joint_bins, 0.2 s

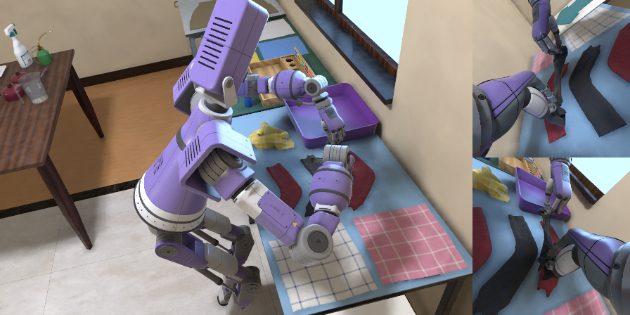R joints 73 42 -54 119 56 -70 9, 459 -54 872, -1 -1 -100, 60 80 -1, 0, tips 17 47 121, 23 58 126, 4 54 124, -12 51 122. L joints 73 49 -47 104 81 -67 -35, 504 146 871, 8 2 -100, -29 96 0, 0, tips 17 -47 121, 23 -59 126, 4 -51 123, -12 -50 122. Torso joints 404. Base. Camera 80 -982 1876, 3 75 -66, 98 -16 -13

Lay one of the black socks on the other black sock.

125 127 127 124 125 132 125 1 128 128 128 128 128 128 128 128 128 128 128 128 127 125 127 120 132 128 121 0 128 128 128 128 128 128 128 128 128 128 128 128 128 128 128 128
